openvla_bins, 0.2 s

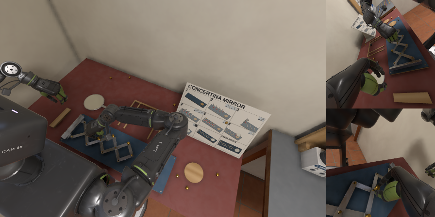R -346 153 801, -9 55 83, -98 11 -19, 3, tips 15 33 125, 16 57 127, 6 44 68, -10 41 60, -22 40 54. L -551 -40 799, -5 54 84, -100 -9 -1, 22, tips 15 -29 124, 24 -65 125, 6 -66 125, -10 -40 66, -22 -39 60. Base. Camera 838, 6 -54 -84

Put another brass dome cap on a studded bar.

128 129 128 129 127 126 0 128 128 128 128 128 128 128 128 128 128 128 128 128 128 128 128 128 128 128 128 128 57 128 128 128 128 128 128 128 128 128 128 128 128 128 128 128 128 128 128
